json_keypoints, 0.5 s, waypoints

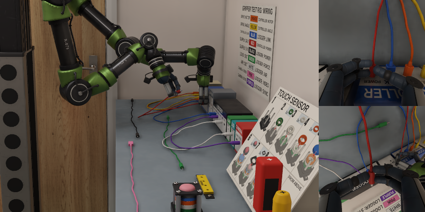R 539 -93 132, 57 23 -79, 14 92 37, 6, tips 0 -13 127, 12 10 130, -12 11 130. L 677 88 46, -1 0 -100, 7 100 0, 3, tips 0 11 127, 12 -8 131, -12 -10 131. Base. Camera 301 -1925 527, 9 97 -23, 100 -9 1
{"right": {"points": [470.6, -120.9, 226.0, 537.5, -105.1, 126.8, 541.0, -81.2, 136.4], "thumb": [0.0, -12.7, 127.4], "index": [11.5, 10.0, 130.3], "middle": [-11.5, 10.8, 130.0]}, "left": {"points": [678.8, 88.4, 166.0, 678.0, 99.9, 46.0, 676.5, 77.0, 46.0], "thumb": [0.0, 11.3, 126.8], "index": [11.5, -8.0, 130.5], "middle": [-11.5, -9.6, 130.5]}, "base": [0.0, 0.0, 0.000]}

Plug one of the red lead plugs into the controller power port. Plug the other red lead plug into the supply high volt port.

{"right": {"points": [470.4, -120.9, 225.9, 537.7, -102.2, 127.8, 540.4, -83.8, 135.2], "thumb": [0.0, -4.5, 123.0], "index": [11.5, 2.8, 126.8], "middle": [-11.5, 4.7, 126.5]}, "left": {"points": [690.5, 88.3, 166.5, 689.4, 98.3, 46.5, 688.0, 78.3, 46.5], "thumb": [0.0, 0.2, 119.9], "index": [11.5, 1.8, 123.9], "middle": [-11.5, 1.3, 124.4]}, "base": [-0.1, -0.1, 0.000]}
